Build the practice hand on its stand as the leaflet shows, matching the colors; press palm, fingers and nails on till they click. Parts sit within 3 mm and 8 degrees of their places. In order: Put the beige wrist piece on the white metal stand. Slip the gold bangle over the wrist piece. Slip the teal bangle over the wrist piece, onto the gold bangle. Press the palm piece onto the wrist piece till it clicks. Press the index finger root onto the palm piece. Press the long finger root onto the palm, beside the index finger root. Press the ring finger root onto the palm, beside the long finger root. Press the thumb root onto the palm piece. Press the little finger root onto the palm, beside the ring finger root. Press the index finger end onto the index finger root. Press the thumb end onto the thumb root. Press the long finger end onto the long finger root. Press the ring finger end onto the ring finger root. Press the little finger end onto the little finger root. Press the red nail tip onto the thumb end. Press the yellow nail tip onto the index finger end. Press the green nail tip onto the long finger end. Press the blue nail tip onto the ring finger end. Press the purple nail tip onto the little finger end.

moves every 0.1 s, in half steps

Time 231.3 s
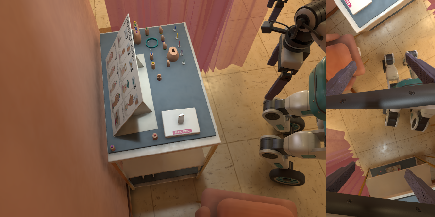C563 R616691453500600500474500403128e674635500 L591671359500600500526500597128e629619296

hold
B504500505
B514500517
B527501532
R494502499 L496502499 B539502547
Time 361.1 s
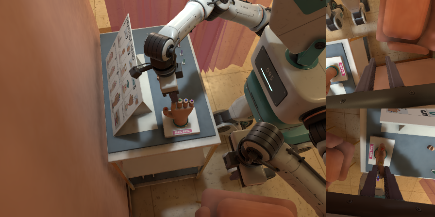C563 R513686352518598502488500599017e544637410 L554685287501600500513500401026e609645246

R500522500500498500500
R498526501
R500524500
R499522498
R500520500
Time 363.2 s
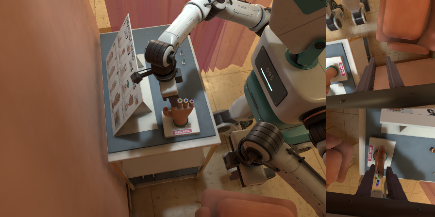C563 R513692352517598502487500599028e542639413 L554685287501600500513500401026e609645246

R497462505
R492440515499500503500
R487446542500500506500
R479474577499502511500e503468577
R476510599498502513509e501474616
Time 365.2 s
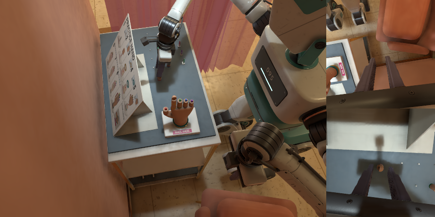C563 R497730411483599498492501600037e549648475 L554686287501600500513500401026e609645246

hold
R500512500
R500528500501502502500
R500546500
R500556500
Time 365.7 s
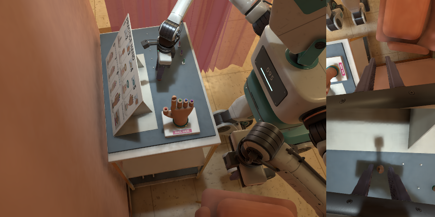C563 R497735411482598499493500600037e548650474 L554685287501600500513500401026e609645246

R500546500e490528501
R500528500500500500472e492526503
R500514500e497516503
hold
hold
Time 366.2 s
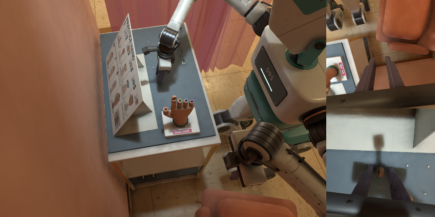C563 R497743411482598499493500600029e546655474 L554686287501600500513500401026e609646246

hold
hold
R500498500
R502486499
R505470496
R518452479
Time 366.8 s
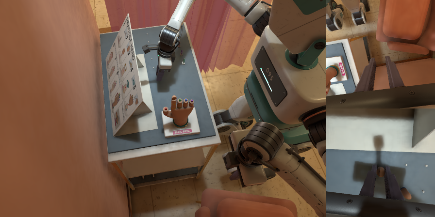C563 R497739411482598499493500600019e547654475 L554685287501600500513500401026e609646246

R530436458
R525420437502498499500
R514412422
R498412412499496498500e483450425
R485418406
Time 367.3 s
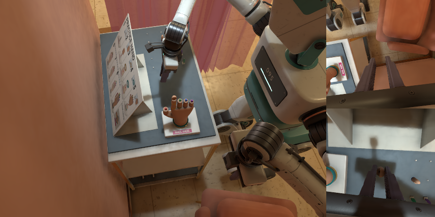C563 R502718393483599499491499600019e544643462 L554685287501600500513499401026e609645246

R477424400
R476434396500496500500
R480442391
R492452389499498503500
R515470400499498503500
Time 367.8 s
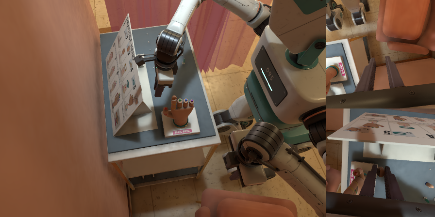C563 R497700364484599499489500599019e540637433 L554686287501600499513499401026e609645246

R532488420
R533502449
R525508475
R514506491
hold
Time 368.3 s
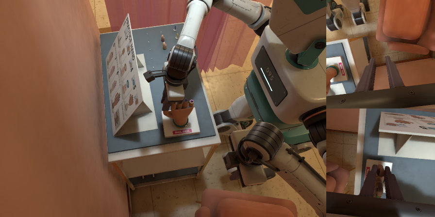C563 R504700351483598498488500599019e541636423 L554685287501600500513500401026e609645246

hold
hold
R498508501
R498516501
R500520500
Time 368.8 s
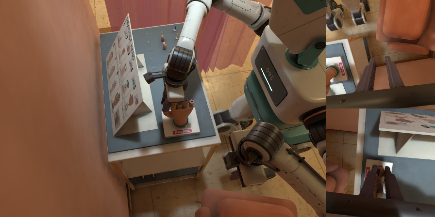C563 R504702351483599498488500599019e541637423 L554686287501600500513500401026e609645246

R500518500
R500518500
R500520500
R500518500
R500522500500498500500
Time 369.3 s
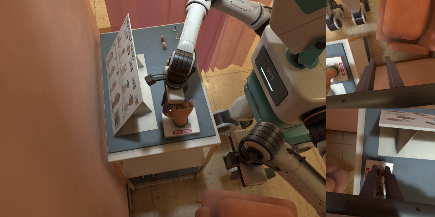C563 R504705351482598498488500599019e540638424 L554685287501600500513500401026e609645246

R498524501
R500520500
R500512500
R500504500e503496497
R500498500
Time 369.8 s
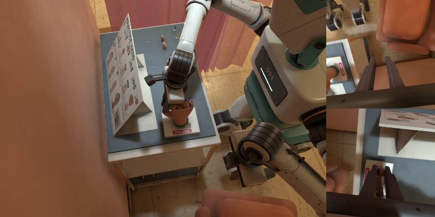C563 R504705351482598498487500599019e540637424 L554686287501600500513500401026e609646246

R500494500
hold
R500492500
hold
hold
R500492500500500500511
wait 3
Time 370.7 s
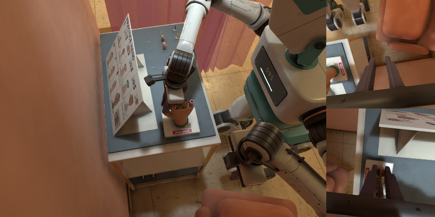C563 R504704351482598498487500599029e541637424 L554685287501600500513500401026e609645246

hold
hold
R500498500
R500484500
R498464507
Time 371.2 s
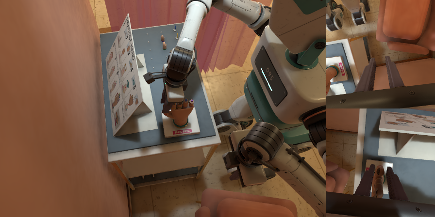C563 R504701351483598498487500599030e541636423 L554686287501600500513500401026e609645246

R491444518
R482446540500496500500
R474468566502488499500
R475496589506474498500
R480520604509460495500
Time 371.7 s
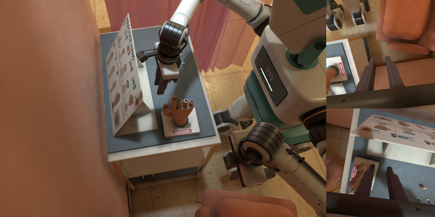C563 R499693368484599498473498596030e542635434 L554686287501600500513500401026e609646246

R488534609509450495504
R496540607509446495500e505526595
R501542605509444495500
R506542606509444495500
R508542607508444493500
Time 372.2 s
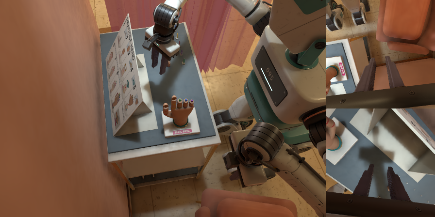C563 R498704398489599498428493569034e543643461 L554686287501600500513500401026e609645245

R510542606506444494500
R512542604506444494500
R514542605506444494500
R514542605506444494500e541536566
R512544604504444494500e543534559
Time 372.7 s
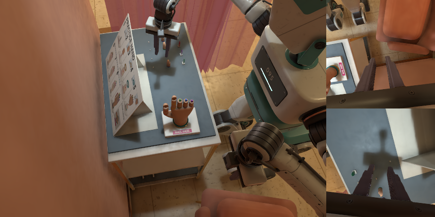C563 R502716427495600499402496521034e553655483 L554686287501600500513500401026e609646246

R512544604504444494500e546536556
R510544606504448494500
R508542601503458495500
R506540589501474496500
R504532568501488497500
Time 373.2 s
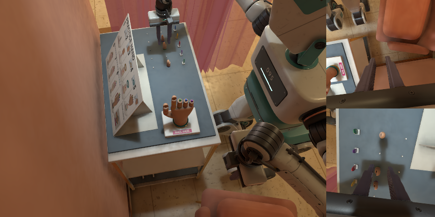C563 R504728454500600499401500484034e565666496 L554685287501600500513500401026e609646246

R502522544
R501512523
hold
R499502503
hold
hold
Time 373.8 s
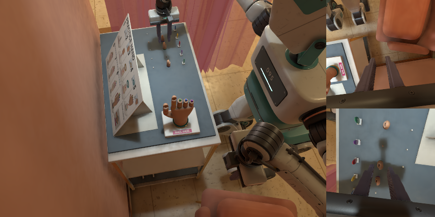C563 R504730459500600500401500483034e568668498 L554686287501600500513500401026e609646246

R502512499
R502528499
R500546500
R500556500
R500546500
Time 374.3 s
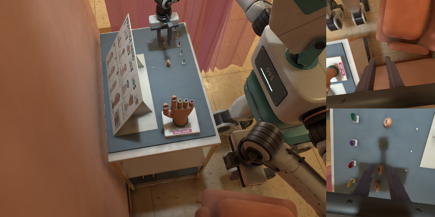C563 R504739459500600500401500483034e568670498 L554686287501600500513500401026e609646246

R500528500501500502473
R500514500
hold
hold
hold
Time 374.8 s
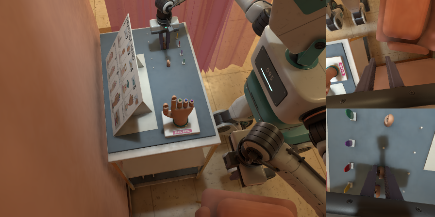C563 R504743459500600500401500483018e568671499 L554685287501600500513500401026e609645246

hold
R500498500
R499488498
R500474494
R502466476500502500500e491482492
R506460454499506498500
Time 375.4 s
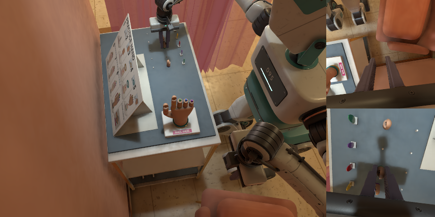C563 R504739456499600500401499484017e567669498 L554686287501600500513500401026e609646246

R511448431499516498500
R514438415500528500500
R516434408500540500500
R517432406499548498500
R519432405497552499500e463450453
